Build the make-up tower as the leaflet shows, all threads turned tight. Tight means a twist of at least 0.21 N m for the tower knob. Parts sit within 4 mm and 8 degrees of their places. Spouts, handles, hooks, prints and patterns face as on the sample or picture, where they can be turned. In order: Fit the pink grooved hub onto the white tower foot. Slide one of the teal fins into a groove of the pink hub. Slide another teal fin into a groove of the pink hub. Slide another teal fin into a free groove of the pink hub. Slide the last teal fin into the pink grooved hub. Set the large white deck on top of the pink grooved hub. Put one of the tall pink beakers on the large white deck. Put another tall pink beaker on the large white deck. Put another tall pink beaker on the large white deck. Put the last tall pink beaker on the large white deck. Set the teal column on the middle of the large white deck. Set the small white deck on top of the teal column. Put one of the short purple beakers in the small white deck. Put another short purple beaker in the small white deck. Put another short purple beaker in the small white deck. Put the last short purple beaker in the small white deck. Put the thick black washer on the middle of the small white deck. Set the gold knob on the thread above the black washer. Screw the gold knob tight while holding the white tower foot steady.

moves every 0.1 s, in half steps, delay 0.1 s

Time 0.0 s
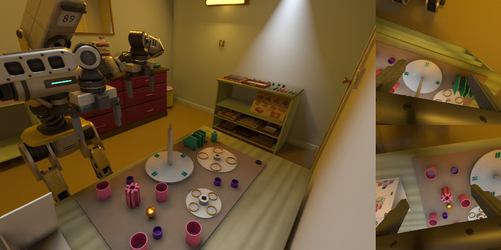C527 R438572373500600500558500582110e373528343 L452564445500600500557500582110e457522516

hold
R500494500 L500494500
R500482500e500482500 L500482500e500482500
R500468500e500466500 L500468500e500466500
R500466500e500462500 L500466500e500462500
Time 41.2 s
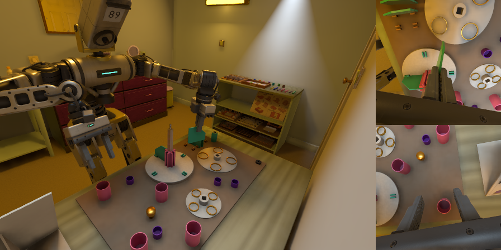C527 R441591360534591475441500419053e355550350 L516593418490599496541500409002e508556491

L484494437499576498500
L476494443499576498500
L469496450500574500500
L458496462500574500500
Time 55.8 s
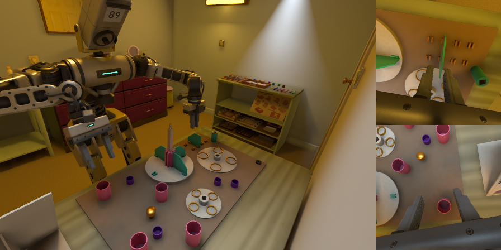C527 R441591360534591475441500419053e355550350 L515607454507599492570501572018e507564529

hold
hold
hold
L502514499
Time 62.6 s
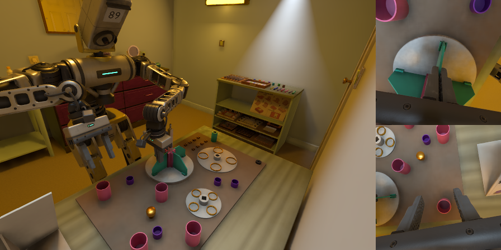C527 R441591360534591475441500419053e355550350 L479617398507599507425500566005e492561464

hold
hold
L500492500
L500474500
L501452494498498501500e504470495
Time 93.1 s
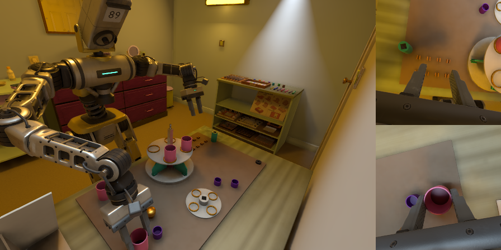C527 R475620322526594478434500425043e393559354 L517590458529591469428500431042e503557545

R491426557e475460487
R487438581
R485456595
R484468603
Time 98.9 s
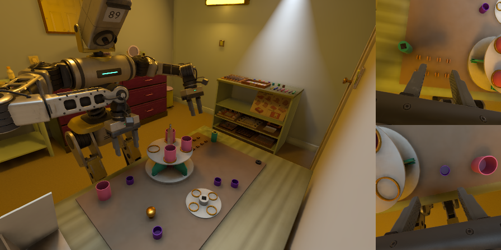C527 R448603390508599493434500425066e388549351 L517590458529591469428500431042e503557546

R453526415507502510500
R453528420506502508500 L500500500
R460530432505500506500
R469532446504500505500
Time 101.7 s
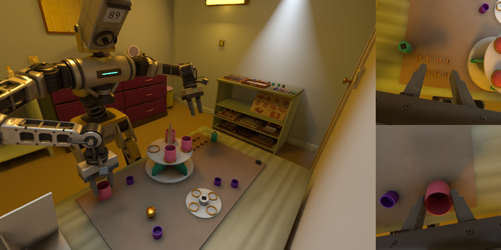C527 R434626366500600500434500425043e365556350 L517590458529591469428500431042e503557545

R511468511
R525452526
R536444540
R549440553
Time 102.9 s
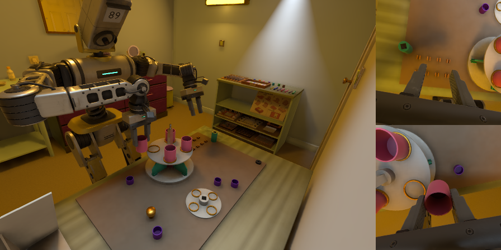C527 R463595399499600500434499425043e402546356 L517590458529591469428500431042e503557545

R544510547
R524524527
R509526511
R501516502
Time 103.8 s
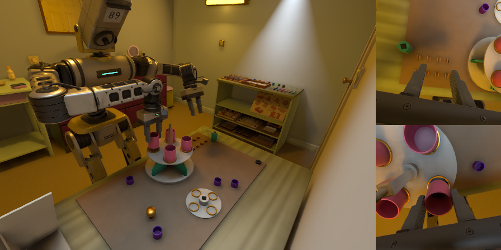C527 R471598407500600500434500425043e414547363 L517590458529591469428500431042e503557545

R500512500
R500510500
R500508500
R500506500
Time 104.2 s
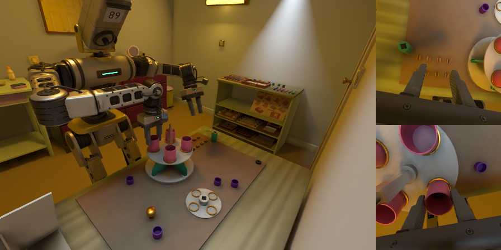C527 R471601407500600500434500425043e414549364 L517590458529591469428500431042e503557545

hold
hold
R500500500500500500510 L511508504504496505500
R500498500500500500509 L525516509509492508500
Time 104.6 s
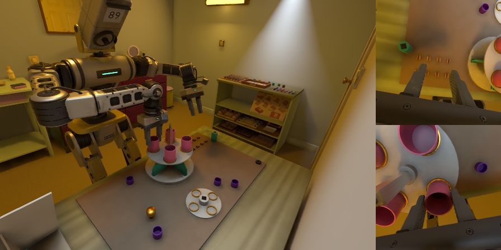C527 R471602407500600500434500425043e414549364 L517590458529591469428500431042e503557545

R500484500 L538526514513486513500
R499466498 L549534518515482516500
R488446494498500497500e490466493 L556538520517480519500e506506488
R473436488495498494500 L560542522516478521500e511506471
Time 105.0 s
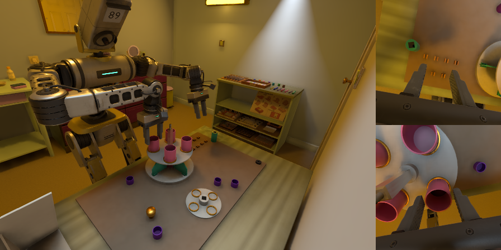C527 R471598407500600500434500425052e414548363 L525596461523595480435500424042e504558542

R453454465491496489500 L559544520517476522500
R436478440486496485500 L556546520516478521512
R436488420484496482500e401488453 L549544518512482519500
R443492413487496483500e394494461 L541544517509484515500
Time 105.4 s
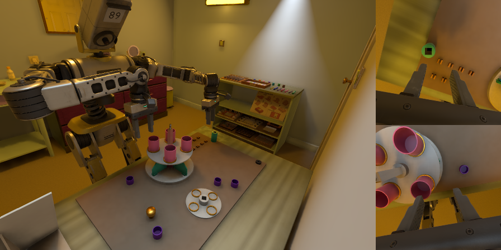C527 R462589400508599493436500423052e403542357 L538605466508599494448500414050e506560535

R452494408487496483500e390500469 L527536509507490510500
R457494405487496483500 L512526503504496505500
R457496405486496485500 L504514502
R458498409486496485500
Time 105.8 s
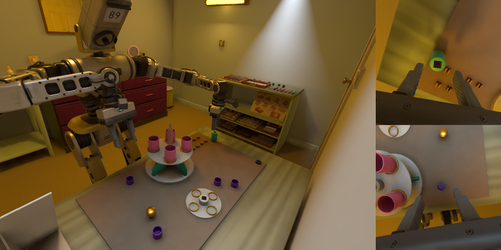C527 R451587380522596483438501421052e378542349 L544613468500600500455500411054e507562530

R463504420489496486500
R471512436491496489500
R481516459495498494500
R490518480498500497500
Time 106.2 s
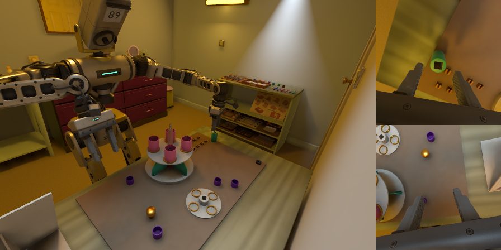C527 R443588362533591476441500420052e358545350 L544614468500600500455500411054e507563530

R497512492
hold
hold
hold
L502512499
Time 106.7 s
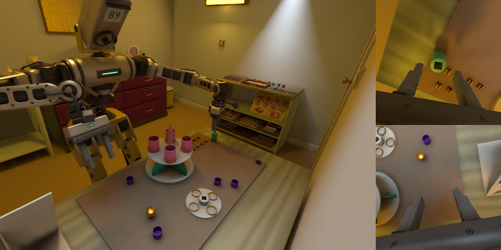C527 R441590360534591475441500419052e354546350 L544614468500600500455500411054e507563530

L502526499
L500538500
L501544502
L501536502
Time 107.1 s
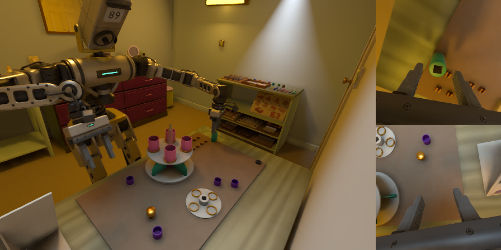C527 R441590360534591475441500420052e354546350 L544619468500600500455500411054e507564530

L500524500
L499510498
L500504500
hold
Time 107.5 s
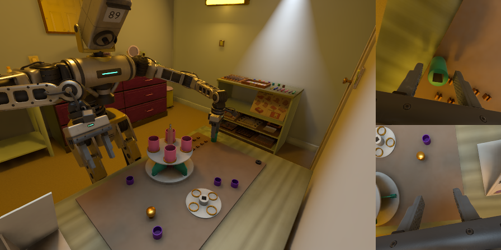C527 R441590360534591475441500420052e354546350 L544624468500600500455500411054e507566529

L500500500500498500473
hold
hold
hold
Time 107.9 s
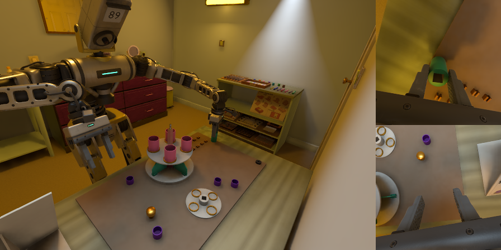C527 R441590360534591475441500420052e354546350 L544624468500600500456500410031e506566530

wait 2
L496484495
L491466489500502500500
L479448476500504500500
L464438462500506500500
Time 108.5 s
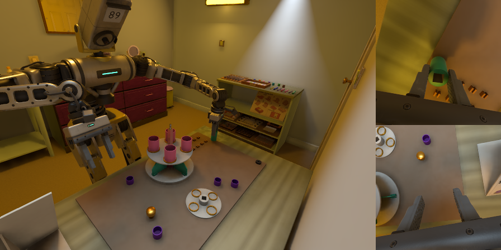C527 R441590360534591475441500420052e354546350 L543621467500600500456500410031e507566529

L451432449500508500500
L446430443500510500500
L442432438501510502500
L441434437501510502500e511478449
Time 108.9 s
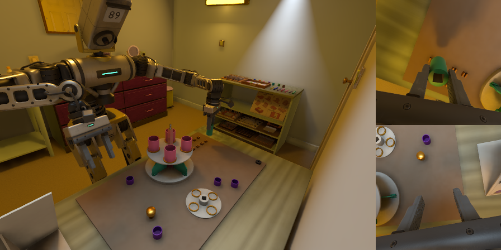C527 R441590360534591475441500420052e354546350 L534607457501600500450500413031e509562524

L438434436500510500500e512458450
L440434438500510500500e511442449
L441434437498510501500e508432448
L441436437498510501500e503432442
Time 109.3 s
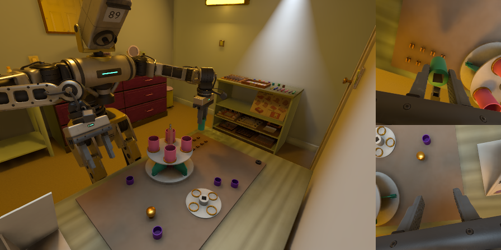C527 R441590360534591475441500420052e354545350 L520592443501600500444501417031e511554512

Re498500501 L440436438500510500500e495438438
L438434436500510500500e490434437
L438434436501510502500e482430438
L441434437498510501500e477434437
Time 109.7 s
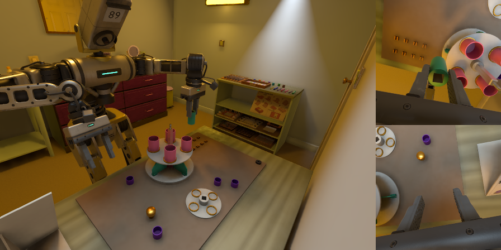C527 R441590360534591475441500420052e354546350 L507578429500600500438500422031e511539499

L440438435498510501500e472452431
L440448435500510500500e465454428
L445474442500510500500e466460443
L455498451500508500500e473480455
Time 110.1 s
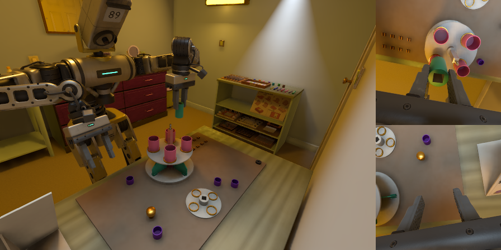C527 R441590360534591475441500420052e354545350 L494565415500600500432500427031e504527484

L474516472
L489524489498502501500
L498518497
hold
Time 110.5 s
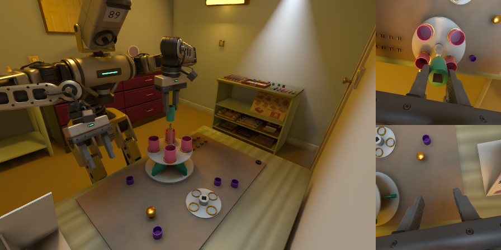C527 R441590360534591475441500420052e354545350 L487567408500600500429500429031e501526478

hold
hold
L501514502
L503530500499500498500
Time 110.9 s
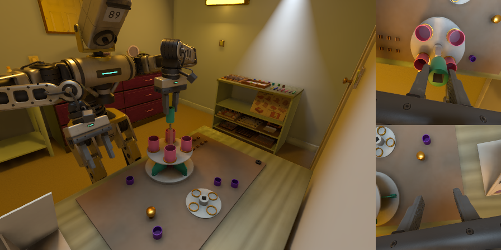C527 R441590360534591475441500420052e354545350 L487568408499600500429499430031e501526478

L502536499
L500532500
L500524500
L500520500
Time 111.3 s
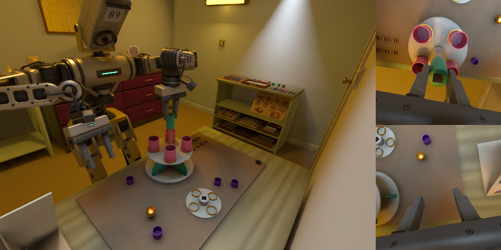C527 R441590360534591475441500420052e354545350 L488575408500600499429500430031e502530478

L500526500
L500536500
L500548500e504518502
L500560500e505524504
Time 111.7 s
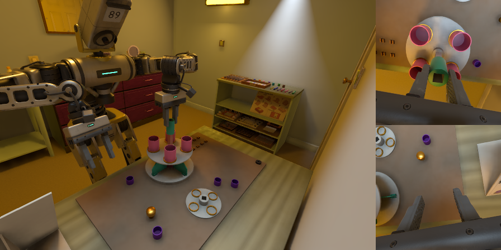C527 R441590360534591475441500420052e354545350 L488582408500600499429500429031e503533479

L500560500e503526498
L500550500
L500534500
L500520500
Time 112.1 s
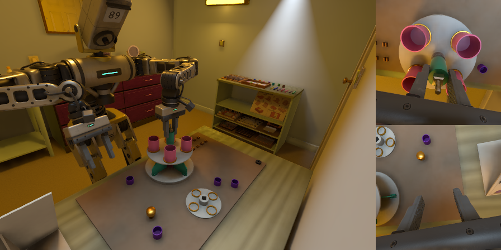C527 R441590360534591475441500420052e354546350 L488593408500600499429500430031e504538479

L500510500
hold
hold
R516504501499498498500 L500500500500500500510
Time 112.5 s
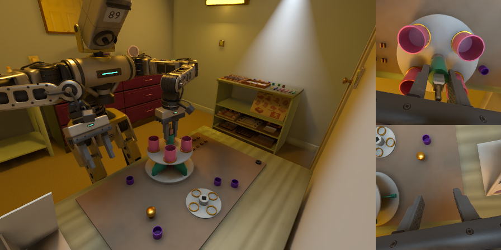C527 R441590360534591475441500420052e354546350 L488595408500600499429500430031e504540479

R534508502499496498500 L500496500500500500509
R554512501499492498500 L500482500
R570516502498488497500 L500462500
R586520504496486495500e572504495 L503436500499500498500
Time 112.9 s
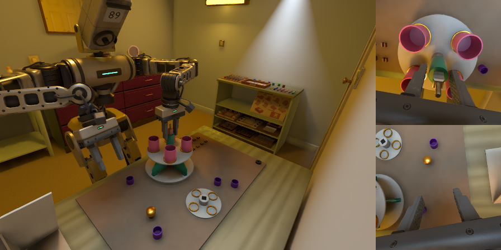C527 R450592360536590476444500417052e361546349 L488593408500600499429500430040e504539479

R596524504496486495500 L502416503498500497500
R601522503497484492500 L512406519494500495500
R602522505497484492500 L522412536492500493500e510452545
R602522505497484492500 L538444562489500489500
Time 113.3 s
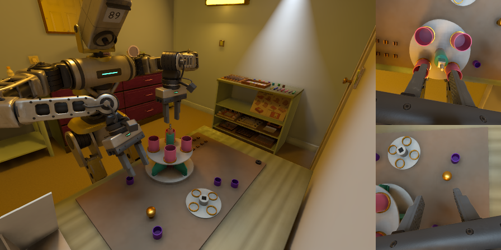C527 R471597361542588478454500411052e377548349 L489575411503600496429499430040e504531481

R602524505498484494504 L548480582486502485500
R601524503498484494500 L552512591486502485500
R602524505497484492500 L551532589486500485500
R601524503497486492500 L550540588486500485500e510528624
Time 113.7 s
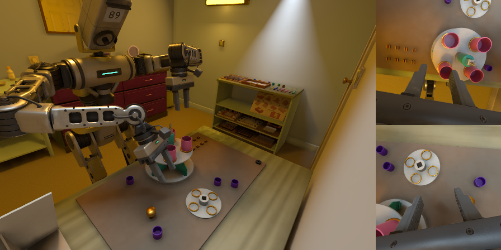C527 R493603362548586482465500406056e395552353 L500572428514598486428500430040e509529502

R599528504497486492500 L551540589487502487500
R596536504497484492500 L550542588487502487500
R586544504498486494500 L549544583487500487500
R564550501499490496500 L542544571489500489500
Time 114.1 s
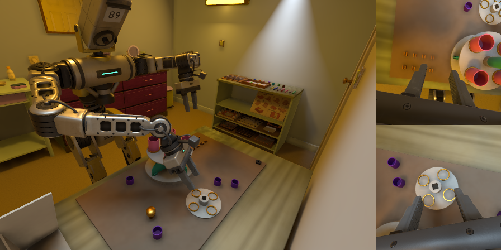C527 R514610363554583486476500403056e411557363 L511581447524594475428500431040e509536529

R543550500499494496500 L532542558491500492500
R522542499499496496500 L520534535495500494500
R510530500 L511526517498500497500
R503514498 L504514505
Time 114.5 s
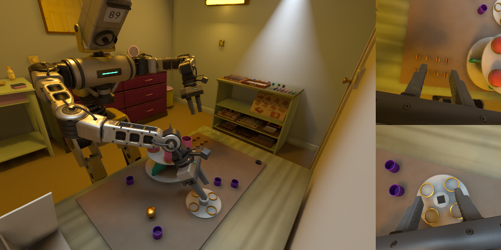C527 R522620363556582489480500402056e420563371 L517589458529591470428500431040e503542546

hold
hold
L500500500
R500502500
R500510500
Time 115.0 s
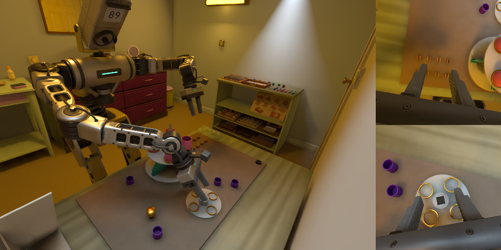C527 R523621363556582489480500402056e420564372 L517590458529591470428500431040e503543547

R500520500
R500528500
R501532502
R501528502
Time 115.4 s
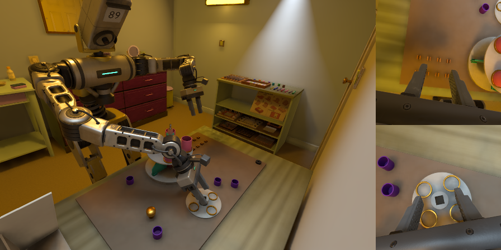C527 R523625363556582489480500402056e421565373 L517590458529591470428500431040e503543547

R500518500
R499508498
hold
hold
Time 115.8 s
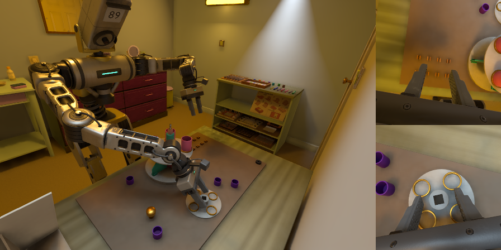C527 R523629363556582489480500402056e421568375 L517590458529591470428500431040e503543547

R500500500500500500472
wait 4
R500500500500500500494
hold
hold
R500484500
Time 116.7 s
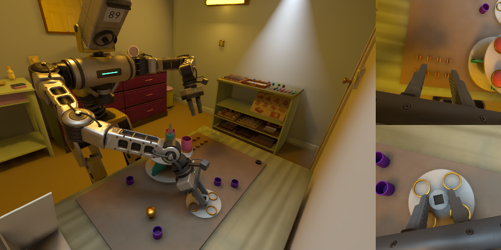C527 R523629363556582489480500402033e421568375 L517590458529591470428500431040e503543547

R500464500
R500438500500502500500
R498420501500504500500e493456478
R495406506500504500500e490446475
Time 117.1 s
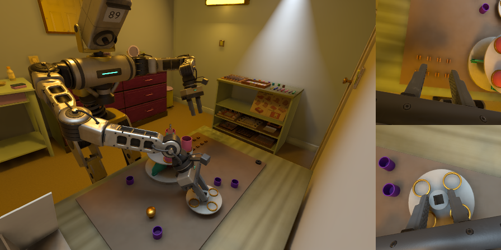C527 R523622363556582488480500402033e420564372 L517590458529591470428500431040e503543547

R490400513500506500500
R483400523500510500500
R476404534500512500500
R466414544501514502500
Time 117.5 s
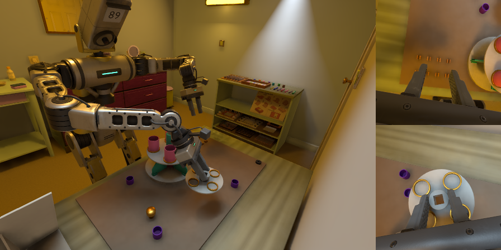C527 R520601366556582485475500403033e418553367 L517590458529591470428500431040e503543547

R460422553501516502500
R455428560500518500500
R452434565500520500500e496456498
R450438569500520500500e500456503
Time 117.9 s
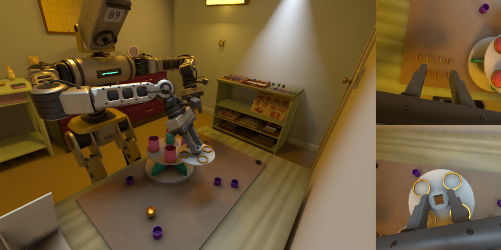C527 R512583377554582479463500407033e415544364 L517590458529591470428500431040e503543547

R450438569501520502500e503458508
R450440569501520502500e512458516
R448442570501520502500
R446456574501522502500
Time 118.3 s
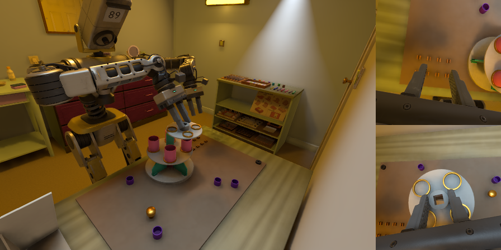C527 R501569391550582471450500414033e415534366 L517590458529591470428500431040e503543547

R447478571500522500500
R460514556500518500500
R476542534501512502500
R489548516501506502500
